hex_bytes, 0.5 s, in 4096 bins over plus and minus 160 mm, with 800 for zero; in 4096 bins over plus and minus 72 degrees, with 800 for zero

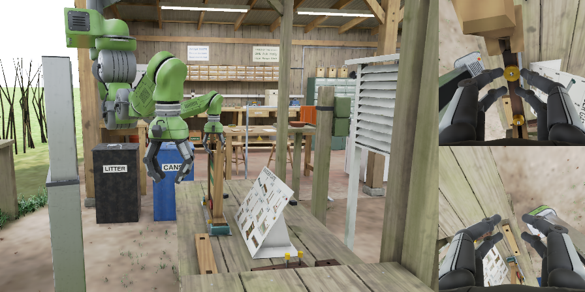R -120 227 837, 1 100 1, -99 1 16, 34, tips 19 -25 147, 18 25 147, -18 24 146, -18 -25 147. L -26 334 1715, 0 100 0, 100 0 -2, 27, tips 18 21 147, 18 -22 147, -18 -15 145, -18 14 145. Base. Camera 1364, 0 18 98, 100 -1 0

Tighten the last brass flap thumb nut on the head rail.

800800800800800800BA48008008008008008008008008008008008008478A28097FF7FC2D7BBD8008308028007D38028007A681480086C810800800800
